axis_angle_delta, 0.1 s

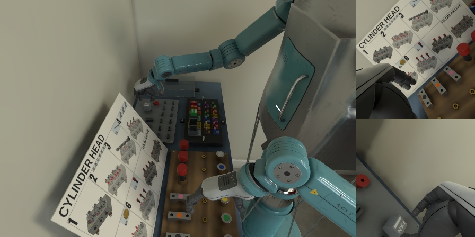R 587 -265 72, -3 -28 -96, 99 -13 0, 22, tips 15 21 124, 15 74 126, 6 43 74. L 306 274 147, -3 0 -100, -100 0 3, 96, tips 15 12 123, 21 -106 124, 4 -106 125. Base. Camera 374 547 647, 6 -76 -64, -100 -8 0

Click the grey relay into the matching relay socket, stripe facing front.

right position: 0.0 -0.1 -0.3; rotation: 0.99 -0.13 -0.05 9.2; gripper: 2.3; thumb: 0.0 0.1 0.0; index: 0.0 0.0 0.0; middle: 0.0 0.0 0.0
left position: 0.0 0.0 0.0
